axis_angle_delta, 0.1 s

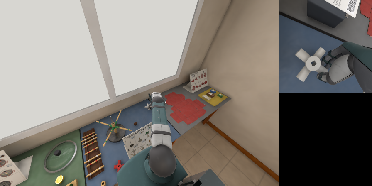R 608 -330 62, 21 56 -80, -28 -75 -60, 15, tips 15 32 124, 24 62 126, 6 62 126. Base. Camera 14 132 1002, 65 -35 -67, -48 -88 0

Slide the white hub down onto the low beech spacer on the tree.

position: -0.9 4.4 3.2; rotation: 0.08 0.15 -0.98 4.6; gripper: 0.0; thumb: 0.2 1.6 -0.5; index: -0.2 -0.9 -0.3; middle: 0.0 -0.8 -0.3
base: 0.0 0.0 0.0
